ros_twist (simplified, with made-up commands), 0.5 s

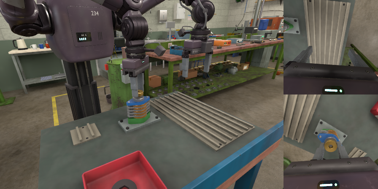R 452 -3 1012, 0 0 -100, 38 -93 0, 37. L 548 224 1053, 0 0 -100, 23 97 0, 109. Base. Camera 844 -336 1219, -68 61 -40, 68 73 -4

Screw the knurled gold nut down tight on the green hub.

right_twist: {linear: {x: 0.000, y: 0.000, z: 0.000}, angular: {x: 0.02, y: 0.01, z: -2.09}}
right_gripper: {position: 0.027}
left_twist: {linear: {x: 0.000, y: -0.001, z: 0.000}, angular: {x: 0.00, y: 0.00, z: 0.00}}
left_gripper: {position: 0.109}
cmd_vel: {linear: {x: 0.000, y: 0.000}, angular: {z: 0.000}}
